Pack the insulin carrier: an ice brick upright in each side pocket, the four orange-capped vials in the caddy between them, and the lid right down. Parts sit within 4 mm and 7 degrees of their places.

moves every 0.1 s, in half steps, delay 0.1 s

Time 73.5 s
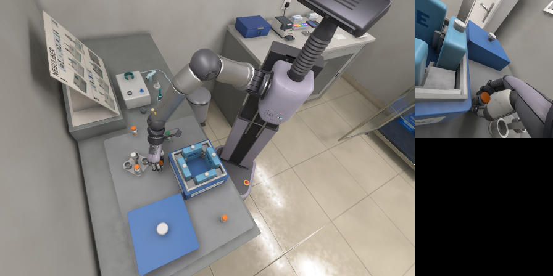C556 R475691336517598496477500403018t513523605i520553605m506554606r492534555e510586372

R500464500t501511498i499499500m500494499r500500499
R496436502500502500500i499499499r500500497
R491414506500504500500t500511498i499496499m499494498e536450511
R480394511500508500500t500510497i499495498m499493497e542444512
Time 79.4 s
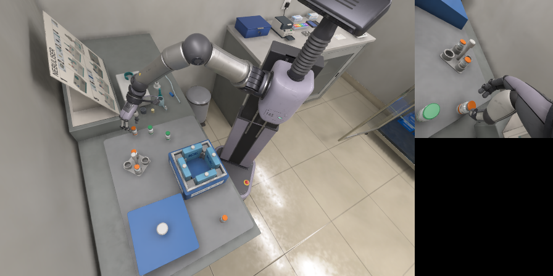C556 R439679377500600499444499417034t513516604i520562606m505563605r492534555e503585388

hold
hold
hold
hold
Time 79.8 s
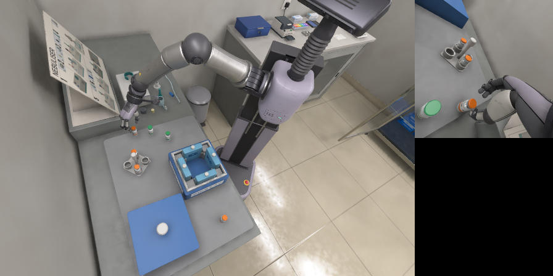C556 R439679378500600500445500417034t513516604i520562606m505563605r492534555e503585389

R500518500
R500538500502500501500
R500550500
R500550500t500504500i500494500m500496500
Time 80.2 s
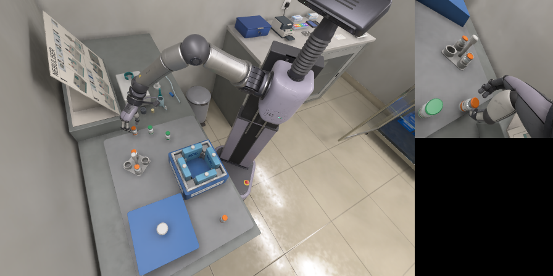C556 R439683378500600500445500417034t513516604i520562606m505563605r492534555e502586389

R500540500t500505500i500493500m500495500
R503530499t500505500i500493500m500495500
R503518499t500504500i500493500m500495500
Rt500504500i500493500m500495500
